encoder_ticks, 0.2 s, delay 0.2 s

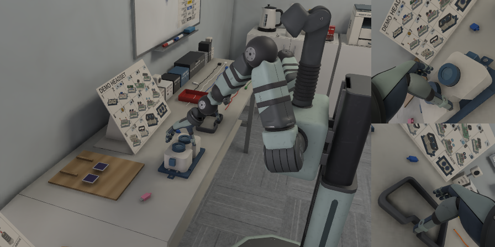R joints 138 70 44 129 57 18 -39, 453 -298 37, 1 1 -100, 100 3 1, 81, tips 13 -10 103, 18 89 104, 3 90 105, -11 90 102. L joints 161 -14 31 124 19 -1 28, 453 41 90, 0 1 -100, -100 -1 0, 81, tips 13 10 103, 18 -89 104, 3 -89 105, -11 -90 102. Torso joints 560. Base. Camera 46 1076 752, 31 -83 -47, -93 -37 3
3621,2845,2544,3512,2694,2251,1599,81,13,-10,103,18,89,104,3,90,105,-11,90,102,3885,1892,2398,3460,2259,2036,2371,81,13,10,103,18,-89,104,3,-89,105,-11,-90,102,560,0,0,2048

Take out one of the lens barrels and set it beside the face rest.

3727,2795,2605,3506,2797,2121,1675,81,13,-11,103,18,89,104,3,90,105,-11,90,102,3818,1922,2434,3457,2335,2076,2368,81,13,7,104,18,-86,105,3,-86,105,-11,-86,102,561,0,0,2048
